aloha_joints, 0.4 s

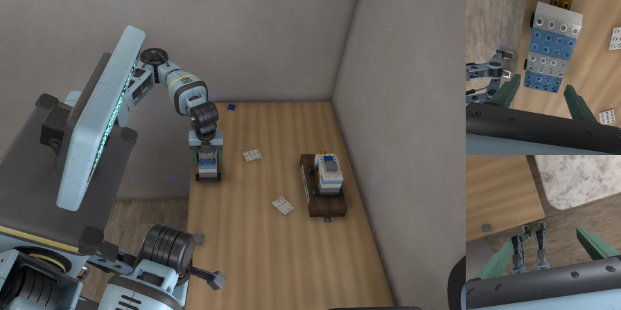R joints 151 52 -92 125 -62 97 -106, 377 -210 295, 0 0 -100, 0 -100 0, 110. L joints 116 79 -89 134 -92 88 -30, 364 337 112, 0 -1 -100, 100 9 0, 76. Torso joints 365. Base. Camera 502 -498 1066, -4 67 -74, 100 6 0
[2.024, 1.380, -1.553, 2.342, -1.613, 1.539, -0.517, 0.70, 2.630, 0.905, -1.612, 2.177, -1.082, 1.691, -1.846, 1.00, 0.365, 0.000, 0.000, 0.000]

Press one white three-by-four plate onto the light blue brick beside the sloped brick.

[2.102, 1.129, -1.582, 2.079, -1.562, 1.563, -0.805, 0.62, 2.625, 0.906, -1.615, 2.180, -1.086, 1.688, -1.845, 1.00, 0.367, 0.000, 0.000, 0.000]
